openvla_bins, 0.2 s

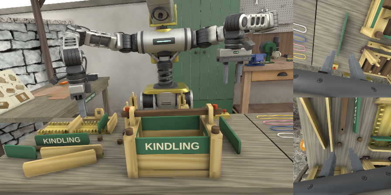R -242 56 728, 7 94 34, -21 -32 93, 33. L 332 -69 736, 6 95 30, -100 4 9, 35. Base. Camera 433, -7 -95 -30

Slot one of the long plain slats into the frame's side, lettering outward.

101 141 113 125 153 136 75 128 128 128 128 128 128 80 128 128 128
